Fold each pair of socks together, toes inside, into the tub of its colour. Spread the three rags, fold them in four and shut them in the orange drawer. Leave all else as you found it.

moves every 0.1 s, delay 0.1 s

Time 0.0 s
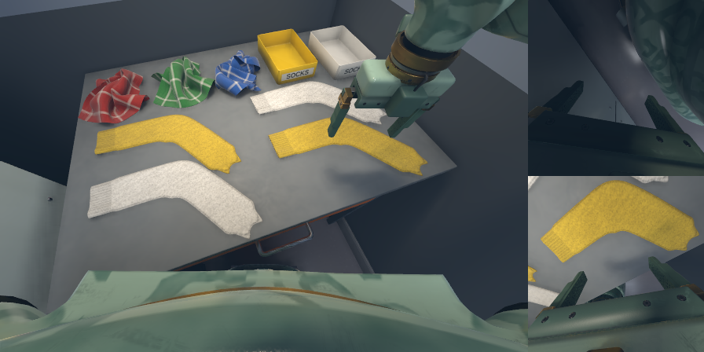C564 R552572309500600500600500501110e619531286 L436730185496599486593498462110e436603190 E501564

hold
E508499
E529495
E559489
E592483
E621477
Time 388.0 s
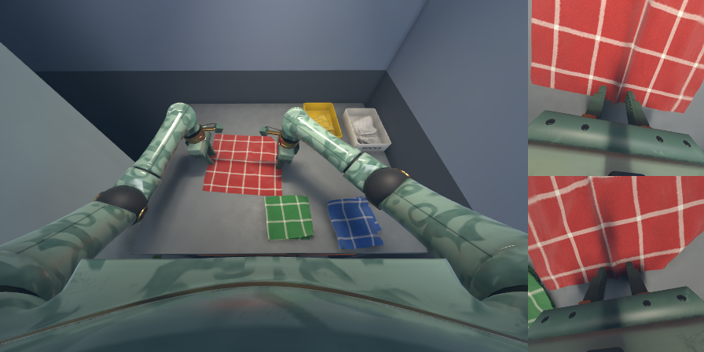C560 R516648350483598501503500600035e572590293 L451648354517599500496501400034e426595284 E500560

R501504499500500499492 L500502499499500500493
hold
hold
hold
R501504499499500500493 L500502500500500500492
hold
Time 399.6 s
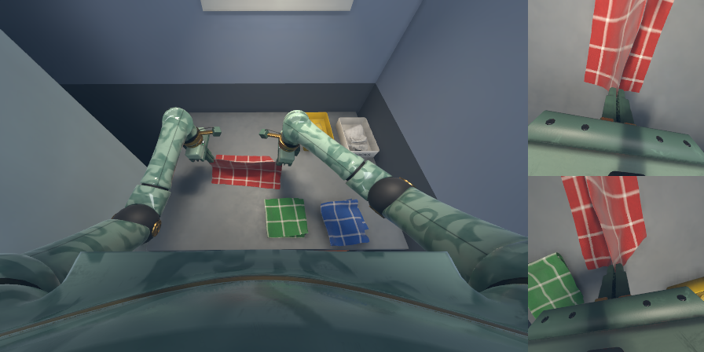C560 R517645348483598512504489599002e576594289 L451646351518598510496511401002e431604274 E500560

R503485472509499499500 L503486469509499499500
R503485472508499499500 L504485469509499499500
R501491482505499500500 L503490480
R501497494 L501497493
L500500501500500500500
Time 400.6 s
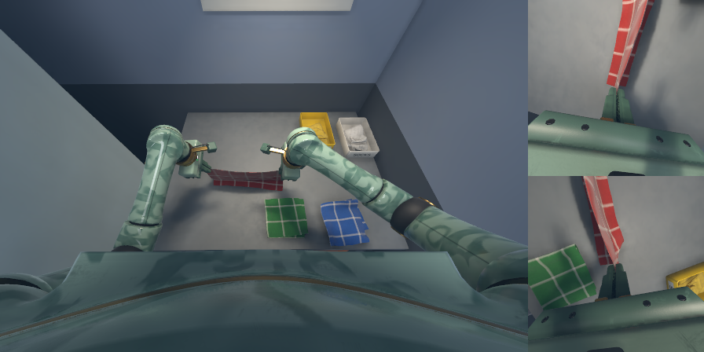C560 R518639335483595526502474597002e587599280 L453639336518595525498526403002e429612256 E500560

hold
hold
R501486503502499500500 L502486502501499500500
R503473506503499500500 L504473505503499500500
R506471510504499499500 L505471508504499500500e508498511
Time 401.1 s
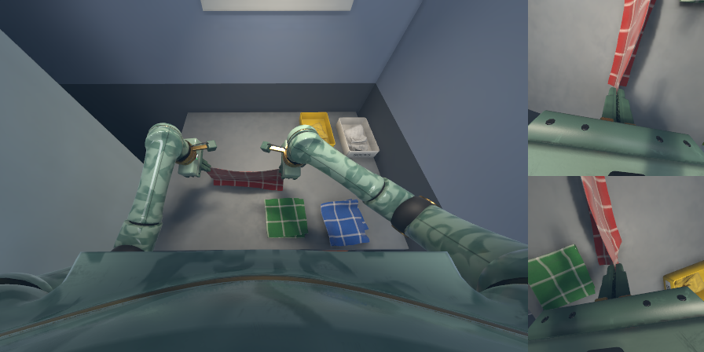C560 R518635336483595527501473596002e587598280 L453636337518595526499527404002e429612256 E500560

R507477513504499499500 L507477510504499500500
R509484518503499500500 L510483515503499500500
R512488524502499500500 L512488520502499500500
R514492530502499500500 L513492527502499500500
R514495534503499500500 L514495532503499500500
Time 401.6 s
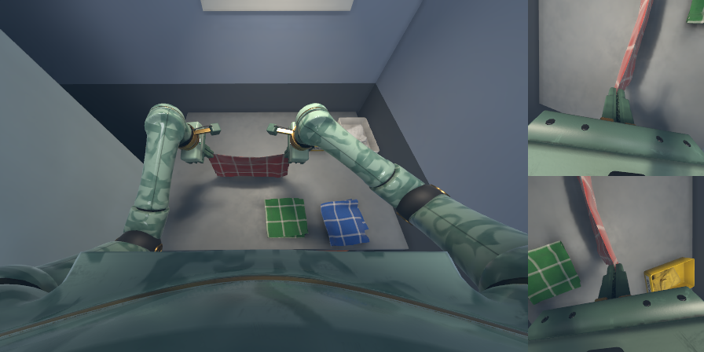C560 R523626345483593532499468595002e589593285 L458626345517593532501532405002e433610264 E500560

R514497537 L514497536
R513499539 L513498538
R513499543e488489515 L513499543
R512499543e485488516 L511500544
R508500527 L506499529
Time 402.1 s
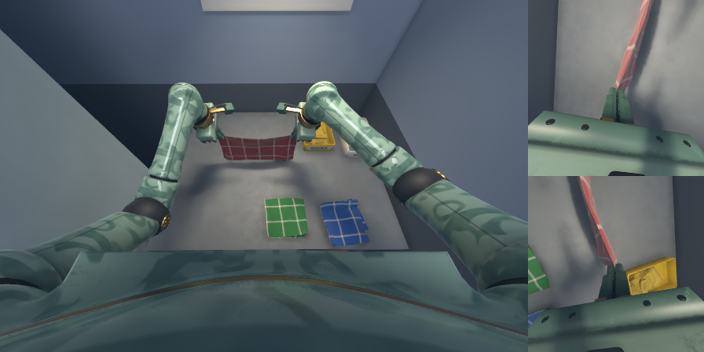C560 R530625366482593533499466594002e586588292 L465625365517593533501533406002e437601280 E500560

R503499510
hold
L500499498
hold
R500501500
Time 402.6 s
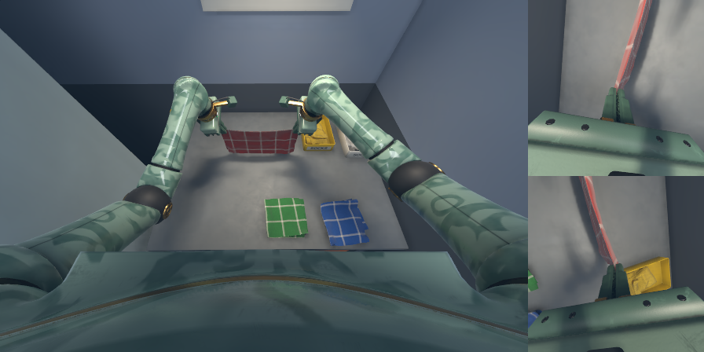C560 R531625371483592534499465594002e584585295 L466625370517593534501534406002e439597285 E500560

hold
R500499499500499500500
R500499499
hold
hold
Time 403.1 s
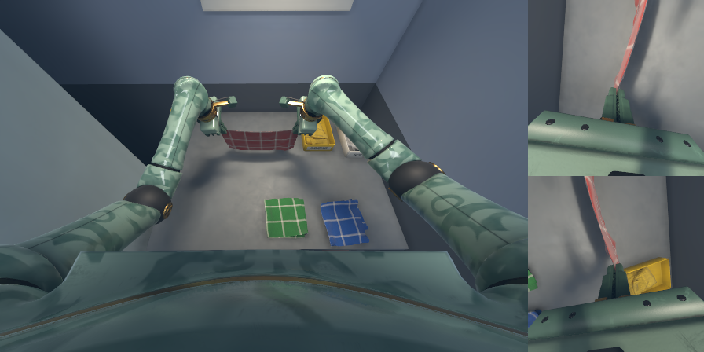C560 R531625371482593534498466594002e584585295 L466625370517593534501534406002e439597285 E500560

hold
hold
hold
hold
hold
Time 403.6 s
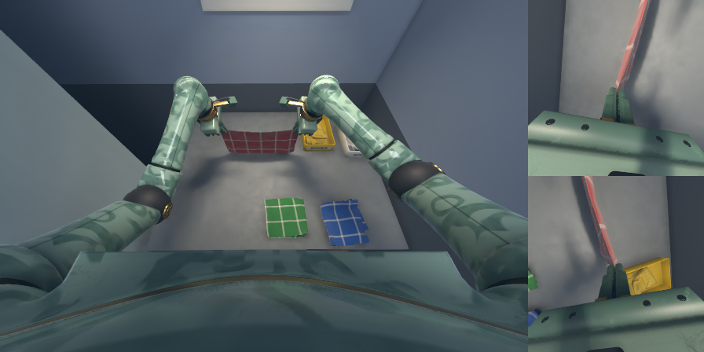C560 R531625371482593534498466594002e584585295 L466625370517593534501534406002e439597285 E500560

hold
hold
hold
hold
hold
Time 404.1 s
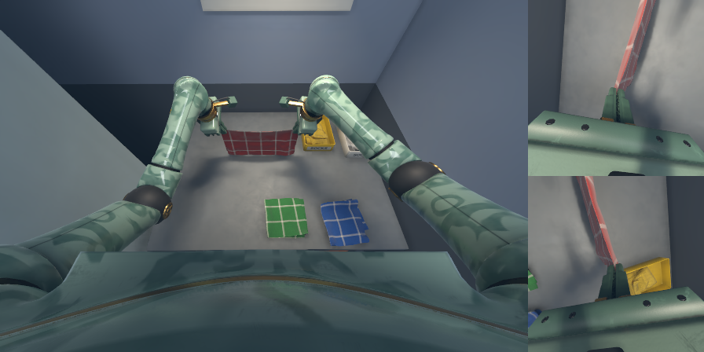C560 R531625371482593534498466594002e584585295 L466625370517593534501534406002e439597285 E500560

hold
hold
hold
hold
hold
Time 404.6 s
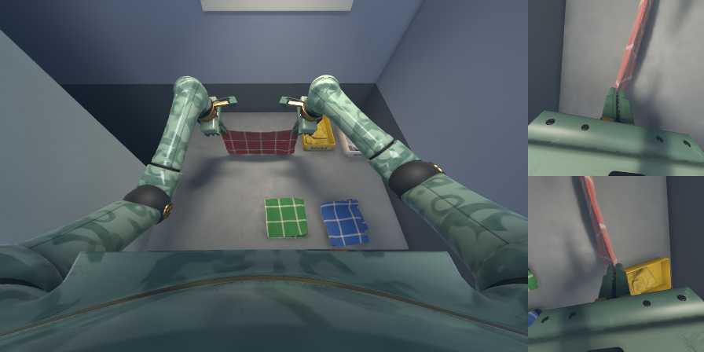C560 R531625371482593534498466594002e584585295 L466625370517593534501534406002e439597285 E500560

hold
hold
hold
hold
hold
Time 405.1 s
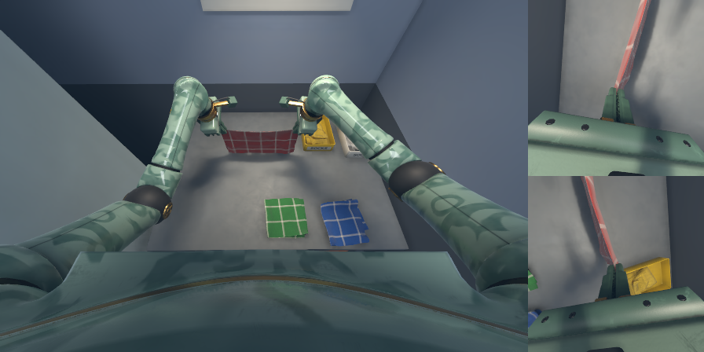C560 R531625371482593534498466594002e584585295 L466625370517593534501534406002e439597285 E500560

hold
hold
hold
hold
hold
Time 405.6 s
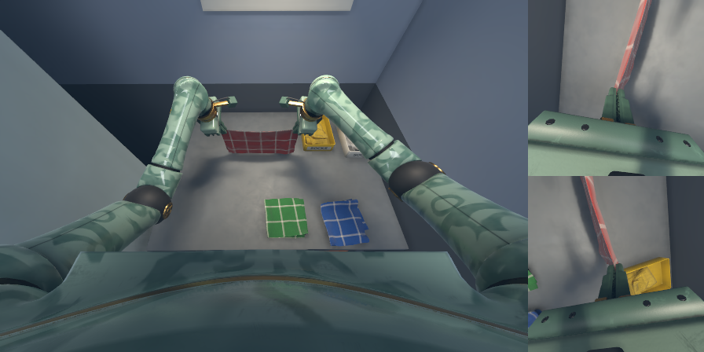C560 R531625371482593534498466594002e584585295 L466625370517593534501534406002e439597285 E500560

hold
hold
hold
hold
R500500489497500500500 L500500489497500500500
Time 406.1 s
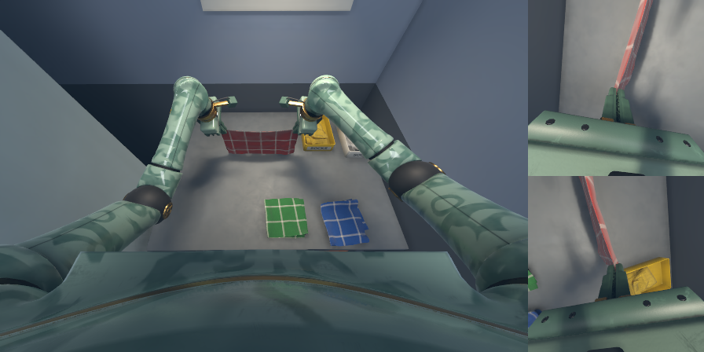C560 R531625371482593534498466594002e584585295 L466625370517593534501534406002e439597285 E500560

R500500478494500500500 L500500478495500500500
R500500471493500500500 L500501471493500500500
R500502468493500500500 L501502468492500500500e509511486
R500509464491500500500 L501508464491500500500
R500516465490500500500 L501516465491500500500
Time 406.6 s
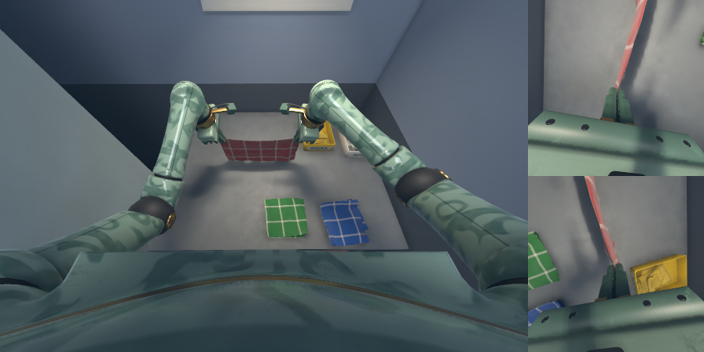C560 R531626359483595524498475597002e588587292 L466626358517595524502524403002e440601280 E500560

R500525483492500500500 L500525483492500500500
R500531504494500500500 L500531505494500500500
R500529517 L499528518
R500522520499500500500 L499522521499500500500
R500515521 L500516521
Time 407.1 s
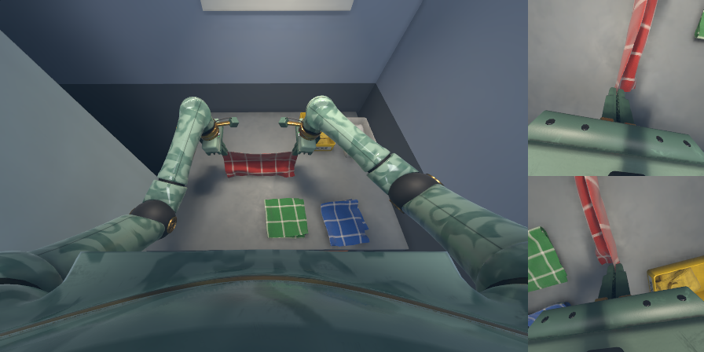C560 R532639356483598513498487599002e585590290 L466639355517598514502513401002e441603278 E500560

R500513525 L500514525501500500500
R499515534503500500500 L499515535503500500500
R499515540504500500500 L500515540504500500500
R500509528 L499508528504500500500
L499501511
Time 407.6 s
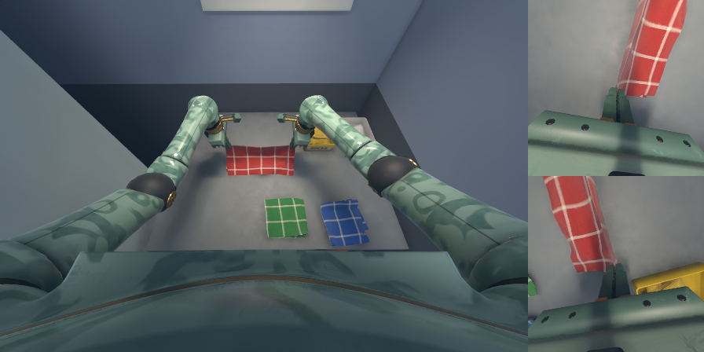C560 R531647372482597515498484599002e573585297 L466648372517597515501515401002e442592290 E500560

R500498501502500500500
hold
R500499501 L500500500
hold
hold
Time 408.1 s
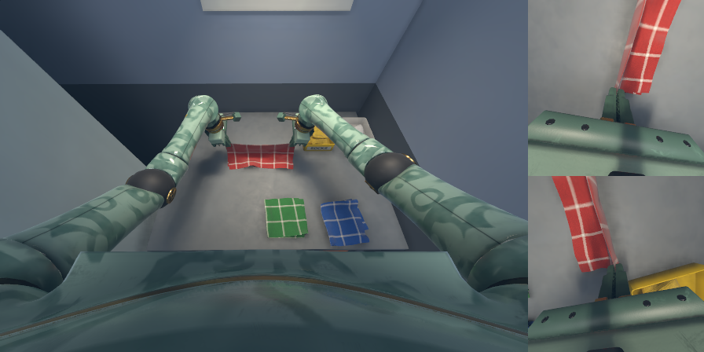C560 R531647374483597517498483598002e571584299 L466648373517597517502517402002e442591292 E500560

hold
R500498500
hold
hold
hold
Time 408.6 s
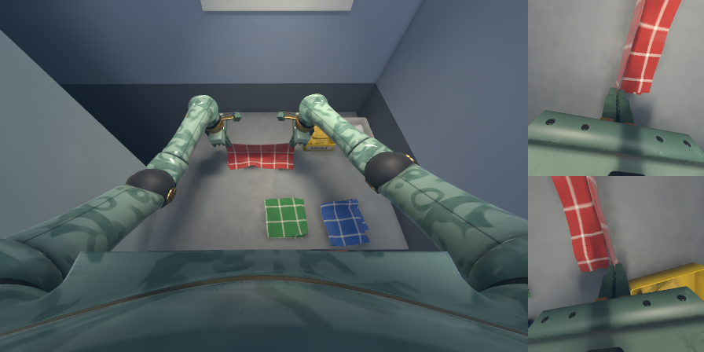C560 R531647374482597517498483598002e571583299 L466648373517597517501517402002e442591292 E500560

R500489501502500500500 L500488501502500500500
R500478503504500500500 L500478503504500500500
R501472503505500500500 L500472503505499500500
R501473501505500500500 L500473502505500500500
R500473499505500500500 L500473500505500500500
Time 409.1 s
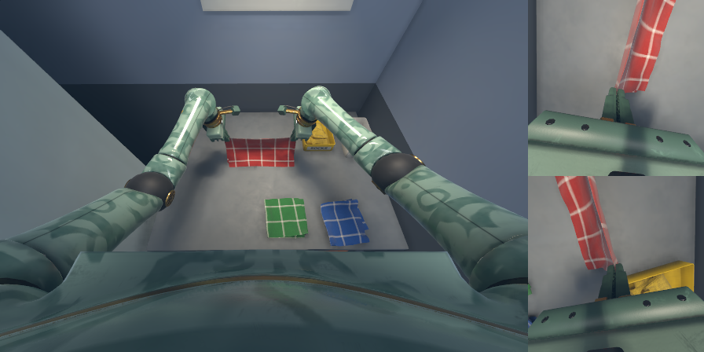C560 R531638375482596522498477597002e574584299 L466639374517596523502523403002e441592291 E500560

R499473498506500500500 L500473497506500500500
R500473495507500500500 L500473494507500500500
R500475492507500500500 L500475493507500500500
R500485494 L500484495
R500495498
